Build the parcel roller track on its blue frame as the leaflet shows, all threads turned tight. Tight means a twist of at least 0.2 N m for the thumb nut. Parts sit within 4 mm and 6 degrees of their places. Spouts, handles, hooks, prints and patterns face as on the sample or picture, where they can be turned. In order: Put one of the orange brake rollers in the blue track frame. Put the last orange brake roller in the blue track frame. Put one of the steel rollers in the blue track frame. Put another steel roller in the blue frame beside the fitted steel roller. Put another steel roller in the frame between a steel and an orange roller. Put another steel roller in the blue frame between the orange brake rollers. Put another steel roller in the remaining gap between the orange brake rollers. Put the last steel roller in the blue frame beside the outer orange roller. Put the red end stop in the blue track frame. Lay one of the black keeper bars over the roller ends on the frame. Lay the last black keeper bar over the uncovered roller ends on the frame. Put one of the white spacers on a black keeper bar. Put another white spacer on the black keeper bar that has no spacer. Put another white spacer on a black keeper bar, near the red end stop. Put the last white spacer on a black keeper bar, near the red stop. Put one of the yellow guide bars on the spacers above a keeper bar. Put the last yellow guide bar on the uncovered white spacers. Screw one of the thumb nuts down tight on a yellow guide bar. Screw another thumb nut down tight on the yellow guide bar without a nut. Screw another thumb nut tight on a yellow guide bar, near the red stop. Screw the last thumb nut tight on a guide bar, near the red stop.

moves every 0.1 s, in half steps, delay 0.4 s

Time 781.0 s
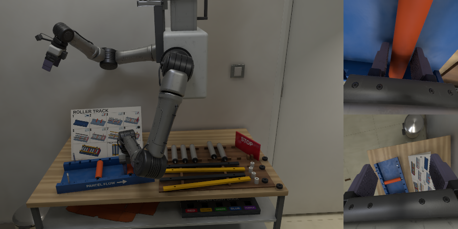C523 R352573583450587498496500600094e410576644 L444699548500600500599500517041e477644474

L546478528500504500503
L568496540500506500500
L581504549500506500500
L587506555500506500500
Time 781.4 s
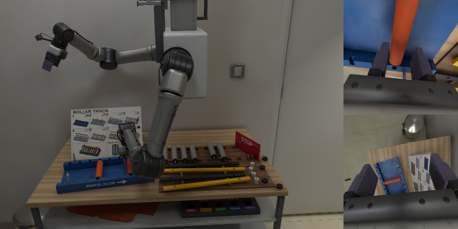C523 R352573583450587498496500600094e410576644 L445689548500600500599500517041e476643473

L587508555500508500500
L587508555499508498500e528518546
L584510552499508498500
L573510547500506500500
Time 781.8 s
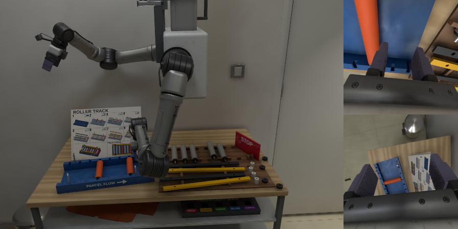C523 R352573583450587498496500600094e410576644 L460687558499600500599500513044e480647478

L561510538500504500500
L540508523
L520504511
L506502505
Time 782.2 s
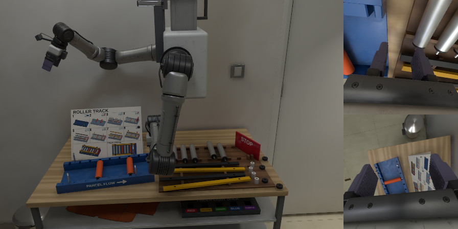C523 R352573583450587498496500600094e410576644 L477688568500600500600500508044e487651488

L501502502
hold
hold
hold
